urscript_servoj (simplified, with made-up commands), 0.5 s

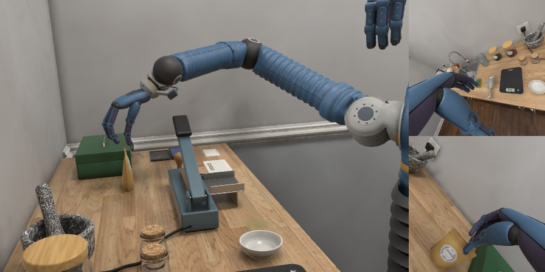R joints 43 118 -32 110 73 -51 54, 556 -799 1055, 18 -15 -97, 80 -56 24, 22, tips 15 23 145, 23 60 142, 6 60 142, -10 61 137. L joints 142 18 -87 91 96 -95 73, 627 -91 1320, 0 0 -100, -100 0 0, 116, tips 15 27 139, 23 -111 142, 6 -111 142, -11 -111 137. Torso joints 220. Camera 1367 68 1346, -79 -57 -24, -57 82 -5
right: servoj([0.7592, 2.0573, -0.5626, 1.9179, 1.2731, -0.8886, 0.9463])
right: rq_move(207)
right: set_thumb([0.015, 0.023, 0.145])
right: set_index([0.023, 0.060, 0.142])
right: set_middle([0.006, 0.060, 0.142])
right: set_ring([-0.010, 0.061, 0.137])
left: servoj([2.4841, 0.3207, -1.5112, 1.5929, 1.6683, -1.6575, 1.2803])
left: rq_move(0)
left: set_thumb([0.015, 0.027, 0.139])
left: set_index([0.023, -0.111, 0.142])
left: set_middle([0.006, -0.111, 0.142])
left: set_ring([-0.011, -0.111, 0.137])
set_torso([0.220])

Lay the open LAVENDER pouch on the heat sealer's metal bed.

right: servoj([0.7736, 2.0549, -0.6145, 1.9416, 1.2310, -0.8641, 0.9952])
right: rq_move(237)
right: set_thumb([0.015, 0.030, 0.144])
right: set_index([0.023, 0.052, 0.142])
right: set_middle([0.006, 0.050, 0.142])
right: set_ring([-0.010, 0.053, 0.138])
